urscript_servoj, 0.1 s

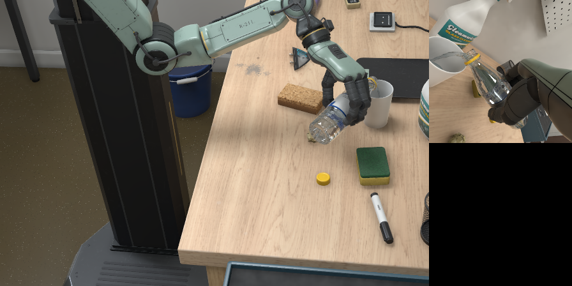R joints -103 21 88 -45 -84 36, 98 607 117, 37 -3 -93, 53 83 19, 50, tips 22 22 149, 27 89 150, 5 93 150, -16 92 145. Torso joints 773. Camera 1369 639 1153, -73 -19 -66, -17 98 -10
servoj([-1.8020, 0.3590, 1.5366, -0.7931, -1.4637, 0.6246])
rq_move(144)
set_thumb([0.022, 0.022, 0.149])
set_index([0.027, 0.089, 0.150])
set_middle([0.005, 0.093, 0.150])
set_ring([-0.016, 0.092, 0.145])
set_torso([0.773])

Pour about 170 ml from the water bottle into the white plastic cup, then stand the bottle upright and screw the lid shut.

servoj([-1.8050, 0.3624, 1.5357, -0.7981, -1.4714, 0.6186])
rq_move(177)
set_thumb([0.022, 0.055, 0.141])
set_index([0.027, 0.070, 0.146])
set_middle([0.005, 0.083, 0.148])
set_ring([-0.016, 0.088, 0.145])
